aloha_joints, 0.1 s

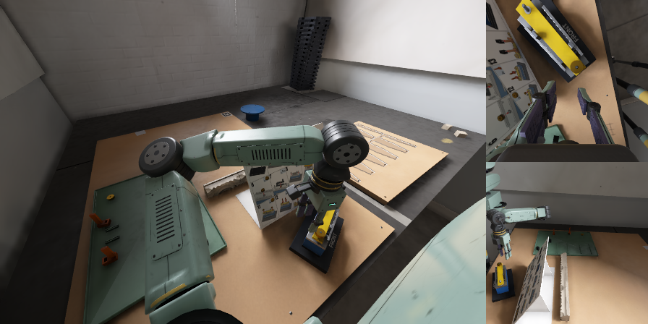R joints 3 101 69 125 69 100 158, 361 -338 168, 1 -1 -100, -93 35 -1, 38. Torso joints 606. Base. Camera 229 -45 576, 67 -41 -62, -52 -86 0
[0.061, 1.768, 1.197, 2.181, 1.201, 1.750, 2.763, 0.32, 0.606, 0.000, 0.000, 0.000]

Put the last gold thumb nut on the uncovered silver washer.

[-0.126, 1.766, 1.187, 2.233, 1.178, 1.739, 2.611, 0.36, 0.606, 0.000, 0.000, 0.000]
